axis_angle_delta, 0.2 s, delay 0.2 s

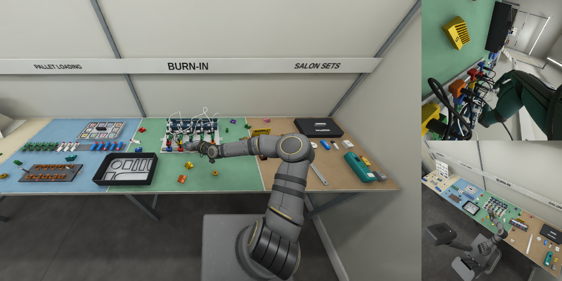R 542 268 94, 85 17 -50, -15 99 7, 25, tips 13 14 91, 13 65 91, 5 37 60. Base. Head 0 48. Camera 19 159 698, 67 0 -74, 0 -100 0

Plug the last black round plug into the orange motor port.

position: -2.1 -0.8 5.5; rotation: -0.59 0.81 -0.04 14.6; gripper: 2.6; thumb: 0.0 -0.1 0.0; index: 0.0 0.0 0.0; middle: 0.0 0.0 0.2
base: 0.0 0.0 0.0
